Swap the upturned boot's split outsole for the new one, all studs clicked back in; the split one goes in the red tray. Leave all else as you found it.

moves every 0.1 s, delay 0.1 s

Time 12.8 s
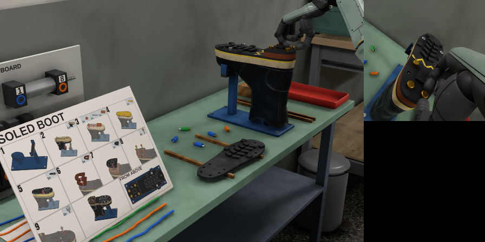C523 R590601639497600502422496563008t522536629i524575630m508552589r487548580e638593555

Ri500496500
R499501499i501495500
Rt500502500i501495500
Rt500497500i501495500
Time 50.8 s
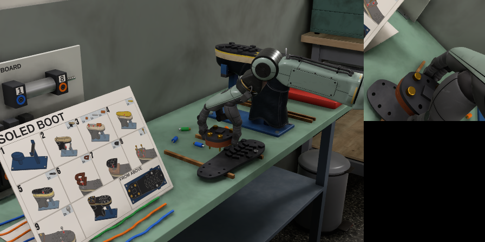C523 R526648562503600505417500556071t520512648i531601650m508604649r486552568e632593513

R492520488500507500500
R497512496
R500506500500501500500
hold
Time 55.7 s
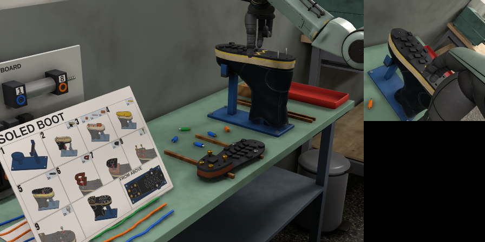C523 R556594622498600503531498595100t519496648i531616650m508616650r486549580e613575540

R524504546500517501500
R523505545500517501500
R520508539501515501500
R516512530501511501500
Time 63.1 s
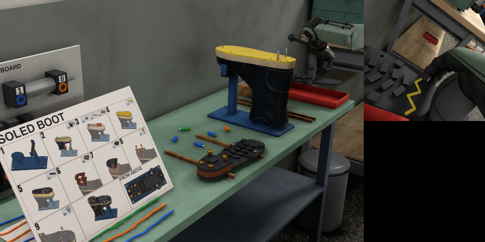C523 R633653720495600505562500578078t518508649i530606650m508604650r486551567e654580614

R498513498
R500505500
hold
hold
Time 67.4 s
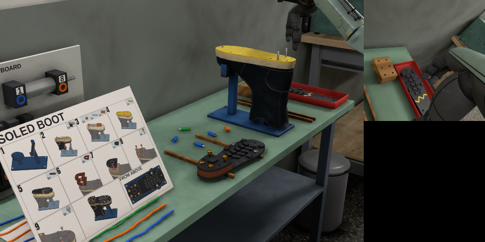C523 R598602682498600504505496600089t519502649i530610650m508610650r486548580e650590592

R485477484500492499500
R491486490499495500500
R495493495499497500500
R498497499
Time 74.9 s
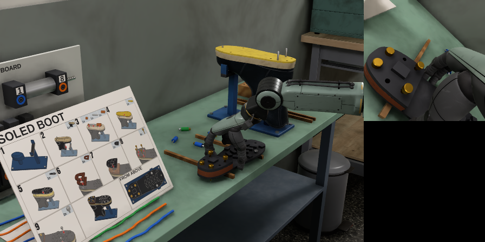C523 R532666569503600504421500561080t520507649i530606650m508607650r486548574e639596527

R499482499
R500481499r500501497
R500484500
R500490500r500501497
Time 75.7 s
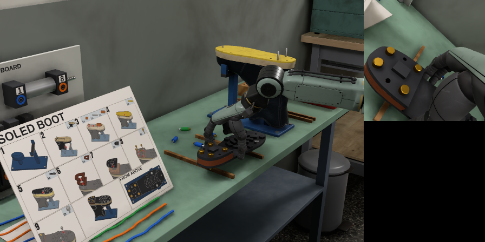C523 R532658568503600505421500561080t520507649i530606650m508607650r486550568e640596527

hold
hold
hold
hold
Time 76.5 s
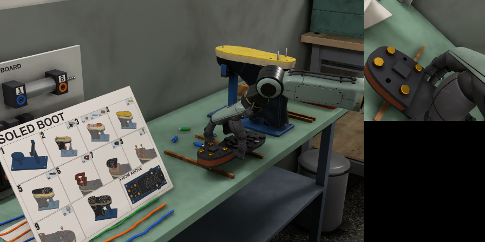C523 R532658568503600505421500561080t520507649i530606650m508607650r486552567e640596527

R502488505501497500500
R504478509500493500500
R506469512499489500500
R508461516500486500500
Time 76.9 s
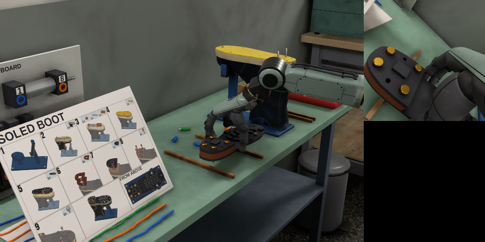C523 R533652571502600505416499554080t520507649i530606650m508607650r486552567e641596527

R510456519500485500500t500523499i500488500
R509452520500484500500
R509452521500483500500
R509452521500483500500
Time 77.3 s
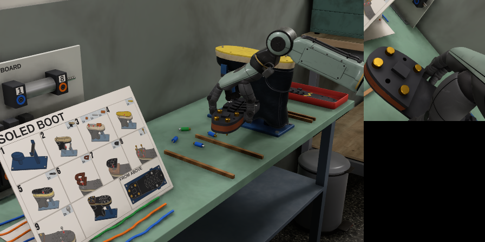C523 R537633579501600506406499533080t520507649i531606650m508607650r486552567e641596531

R509452521500483499500
R510453522500483499500
R511455523499483499500
R511459526499483499500
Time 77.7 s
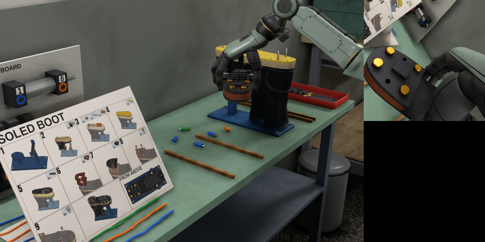C523 R541613589499600507400498507080t519507649i531606650m509607650r486552567e636593541

R512463528500483500500
R513468530500483500500
R515472532500482499500
R516476534499482499500
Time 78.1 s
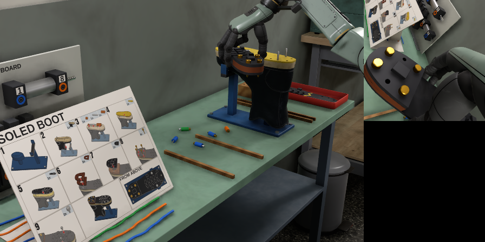C523 R546598602497600506402498480080t519507649i531606650m509607650r486552567e630586555

R516481536499483499500
R517485538500483500500
R518489540500483500500
R519494542500483499500
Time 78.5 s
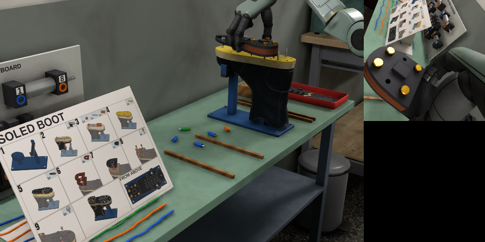C523 R554591618496600505411499455080t519507649i531606650m509607650r486552567e627575571

R519498542500483499500
R518502539501485500500
R516504536501487500500
R515505532501488500500
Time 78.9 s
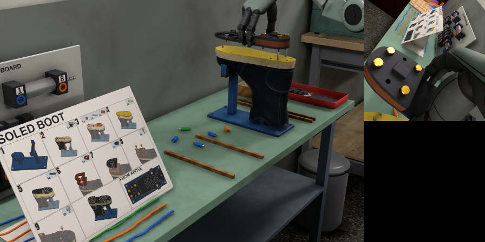C523 R561591636495600504425499434080t519507649i531606650m509607650r486552567e626562586

R513504529501489500500
R512504526501491500500
R509502520501493500500t502524499
R506500513501496500500
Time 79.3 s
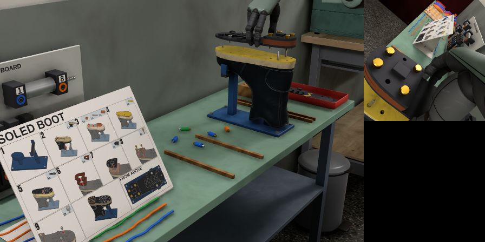C523 R567594649494600503437499422080t519507649i531606650m509607650r486552567e626545599

R503499506501498500500
hold
hold
hold
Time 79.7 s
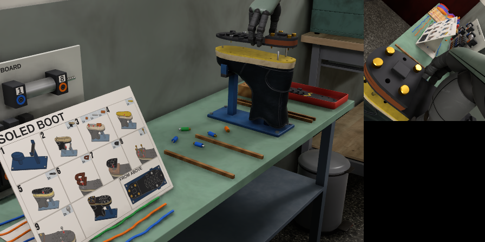C523 R568594651494600503438499421080t520507649i531606650m509607650r486552567e626542600

hold
hold
hold
hold
R500501498
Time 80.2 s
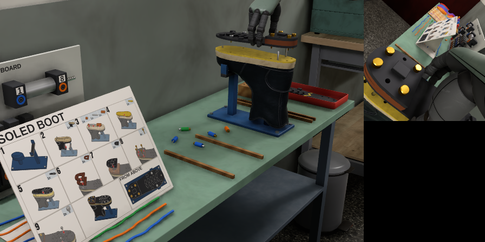C523 R568594651494600503438499421080t520507649i531606650m509607650r486552567e625542600

R500504497
R500505497
R500505498501500500500
R500505499
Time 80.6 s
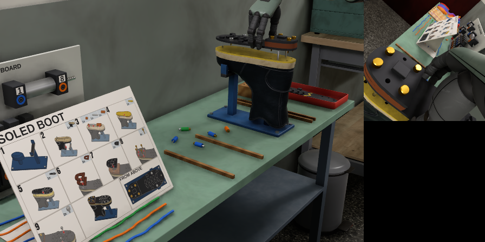C523 R568597650494600504438499421080t520507649i531606650m509607650r486552567e626544599

R501505500
R501506500
R501507500
R500507499
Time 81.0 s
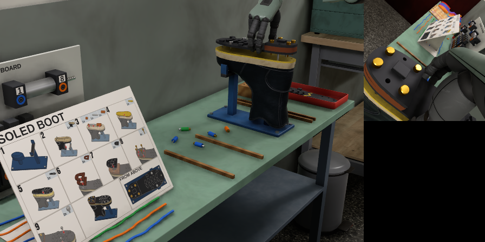C523 R568600650494600504438500421080t520507649i531606650m509607650r486552567e626545599

R500506499
R500506499
R501505500
R501504500
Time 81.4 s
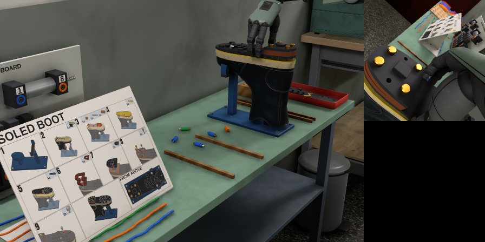C523 R568604650495600504438500421080t520507649i531606650m508607650r486552567e626545599

R501502500
hold
hold
hold
R500501500t500512500i499494500m500494500
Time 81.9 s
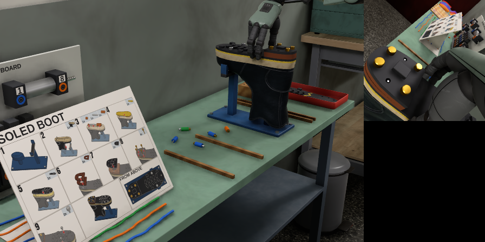C523 R568605650494600504438500421080t520507649i531606650m509607650r486552567e626545599

Rt499500500i500499500m500499500
Rt500499500i500501500m500501500
hold
Rt501500500i500501500m500501500
R500500500i500501500m500501500
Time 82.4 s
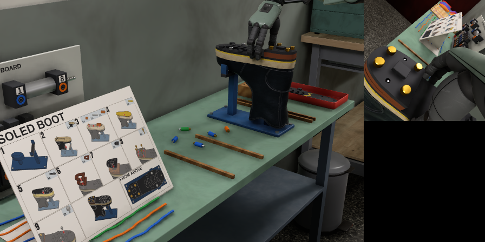C523 R568605650494600504438500421084t520505649i531607650m509608650r486552567e626545599

R500495500t500495500i500505500m500505500r500500501
R500488499t499490500i500509500m500508500r500498505
R500478499t499490500i500509500m500509500r500499506
R500470500r500499506
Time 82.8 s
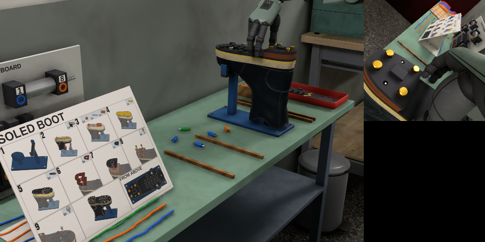C523 R568602650494600504438500421098t520497649i531615650m509615650r486551571e626545599

R501465500499501500500r500499506
R503467499498504501500r500498505
R507478500497510502500t500501500r500498504
R512490500496515504500
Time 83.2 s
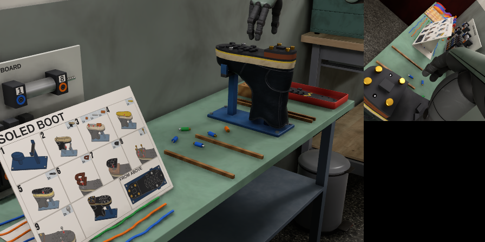C523 R568587650493600503435498424106t520493649i531618650m509619650r486549578e626545599

R514497500495517505500
R513499499494517505500r500500501
R513500499494518505500
R513500499495518505500
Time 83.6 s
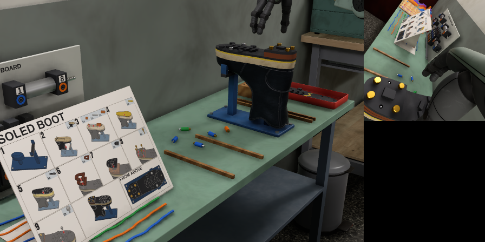C523 R574586649487599498418488444105t520494649i531618650m509619650r486548580e634555596

R513500499495517505500
R513499499495517505500
R511499499495515504500
R509500499496513504500
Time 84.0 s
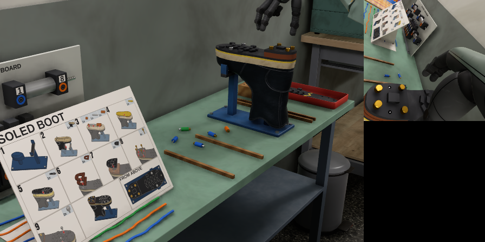C523 R579585649479598496407478469105t520494649i531618650m509619650r486548580e643566591

R506500500498509503500
R504501500499506501500
hold
R501500500499500500500
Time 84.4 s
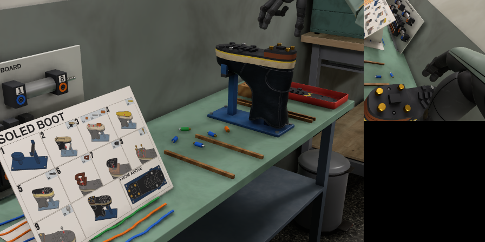C523 R581585649475597495405475482105t520494649i531618650m509619650r486548580e647571587

R500500500
R500500500
hold
Rt520510502i500509497m499504500r500500501
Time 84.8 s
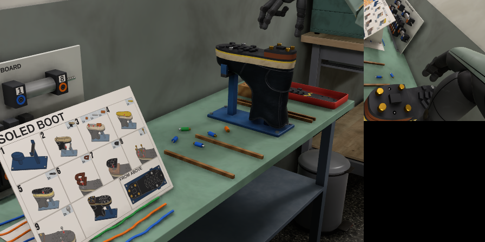C523 R581585649475597495405474481105t520494649i531618650m509619650r486548580e647571587

Rt556543494i501528488m499521498r500499519
Rt569576474i502541478m498545488r496531556
Rt544597451i502537476m498554476r492592555
Rt496589447i502522482m498534482r492616519
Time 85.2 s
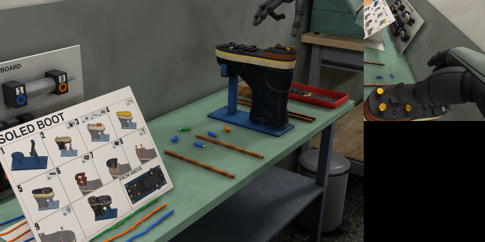C523 R581585649475597495405474481085t588549635i533653634m507653644r485560623e647571587

Rm499515488r496587484
Rt485521486i501506493m500508491
Rt495501501i496491508m499498502r500511491
Rt496484511i489456529m499457523r500479514
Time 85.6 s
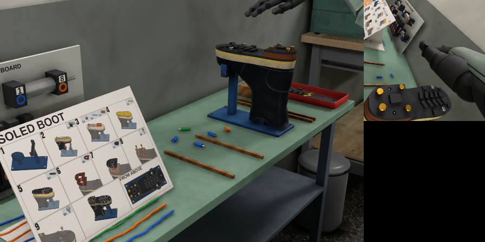C523 R581585649475597495405474481036t575620592i534668619m506681625r478666623e647571587

Rt485468515i489414533m500396512r504416516
Rt472454508i495406517m502387466r508386476
Rt463451494i499439502m503424445r508413444
Rt472465492i500475496r504466445
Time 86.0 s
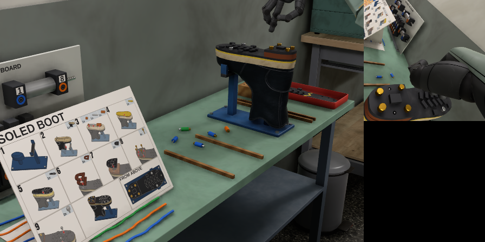C523 R581585649475597495405474481000t552582606i523576653m506564620r484562622e647571587

Rt485481493i500494499
Rt492496496i500498499m500499493r500500491
Rt496497497i500495499m500500494
R500504500i500495499
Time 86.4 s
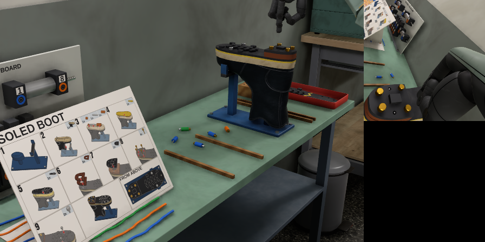C523 R581585649475597495405474481000t530556598i523563650m508552593r486548581e647571587

R500510499
R499516499t499499500
R499520500i500499500
R499518500
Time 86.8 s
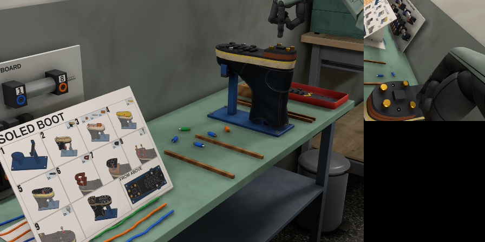C523 R581590649475597495405474481000t527553596i523558649m508553590r487548580e647572586

R500515499
R500512499
R501513499
R501516500500500500500i500499500
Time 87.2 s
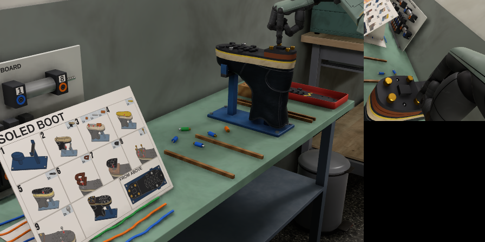C523 R581595648474596495405474481000t527553596i523558649m508553590r487548580e648574584

R500518500
R500518500
hold
R500514500
R500508501
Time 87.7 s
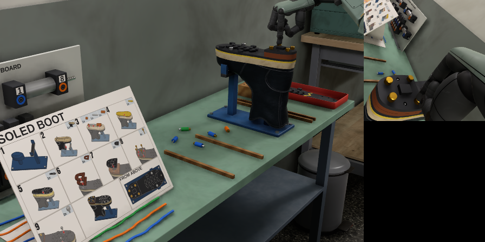C523 R581595648473596496406473481000t527553596i523557649m508553590r487548580e648574584

R500498501
R502490499
R509487490
R517489480i500501500
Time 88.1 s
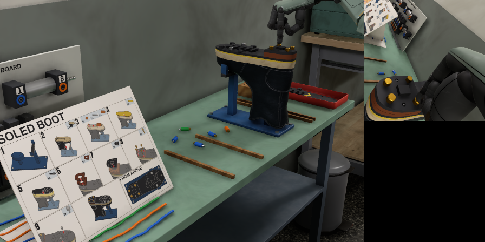C523 R581594648474597495405474481000t527553596i523557649m508553590r487548580e648574584

R521497475
R519504477
R510510487
R502514497
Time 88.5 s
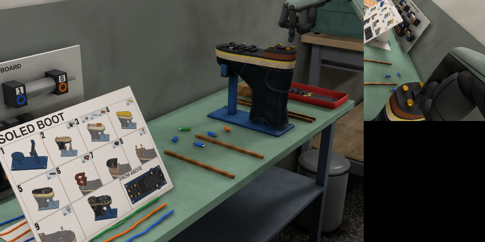C523 R589591639474596496405474481000t527552597i523556648m508553590r487548580e652580577

R499515501
R499513500
R500516500
R500518501i499503501
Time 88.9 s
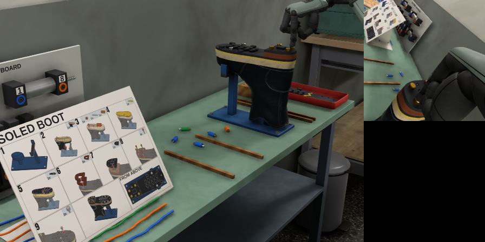C523 R589595638474596496406473481000t527552597i523556648m508553590r487548580e653581576

R499518501
R499517501i499504501
R499513501i499503501
R500507501
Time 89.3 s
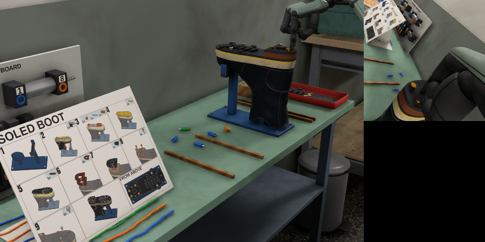C523 R589595638473596496406473481000t527552597i523557649m508553590r487548580e653581576

R500497500
R498487498
R490487489
R484494480i500499500
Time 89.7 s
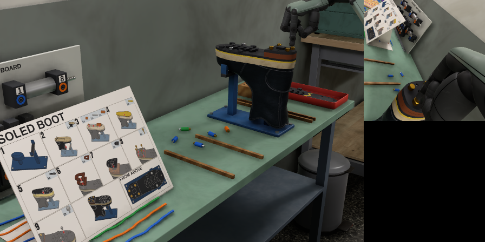C523 R589593638474596495405474481000t527553596i523559649m508553590r487548580e652581576

R488506484
R495513494i500499500
R499516500i500499500
R500514502
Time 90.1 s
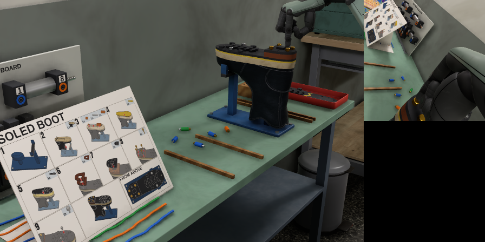C523 R585594632475597495405474481000t527553596i523559649m508553590r487548580e651584572

R500516501
R500518502
Ri500499500
hold
